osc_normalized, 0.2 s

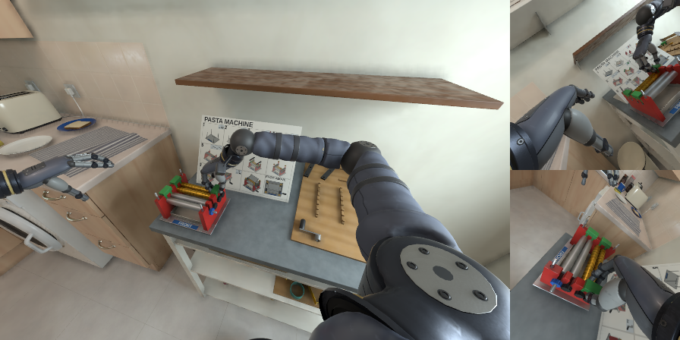R 556 -167 113, -1 3 -100, 80 61 1, 20, tips 15 29 125, 23 63 126, 6 64 125, -10 43 56, -22 42 51. L 702 140 194, 19 -54 -82, -27 78 -57, 96, tips 15 12 123, 21 -106 124, 4 -106 125, -13 -107 122, -28 -104 102. Base. Head -33 39. Camera 122 -47 542, 65 -43 -63, -55 -84 0

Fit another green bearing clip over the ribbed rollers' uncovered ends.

[-0.006, -0.002, 0.047, -0.020, -0.005, 0.000, 0.58, -0.001, -0.009, -0.004, 0.000, 0.000, 0.000, 0.000, 0.000, 0.000, 0.000, 0.000, 0.000, 0.000, 0.000, 0.000, 0.000, 0.000, 0.000, 0.000, 0.000, 0.000, -1.00, 0.000, 0.000, 0.000, 0.000, 0.000, 0.000, 0.000, 0.000, 0.000, 0.000, 0.000, 0.000, 0.000, 0.000, 0.000, 0.000, 0.000, 0.000, 0.000, 0.000]
